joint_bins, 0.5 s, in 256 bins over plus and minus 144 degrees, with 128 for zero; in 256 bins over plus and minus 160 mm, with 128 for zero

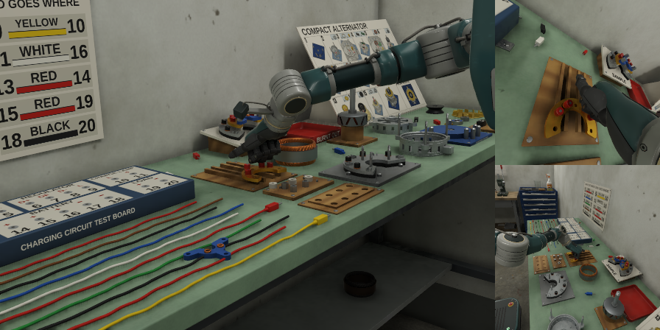R joints 71 32 -89 83 37 -70 82, 656 -119 -2, 1 -1 -100, 94 -33 1, 0, tips 54 100 78, 23 47 56, 5 44 51, -12 43 49, -29 45 52. Torso joints 710. Base. Camera -179 815 368, 66 -71 -27, -74 -67 -4

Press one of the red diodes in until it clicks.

129 128 129 129 129 127 127 0 128 128 128 128 128 128 128 128 128 127 128 126 128 127 126 128 128 128 128
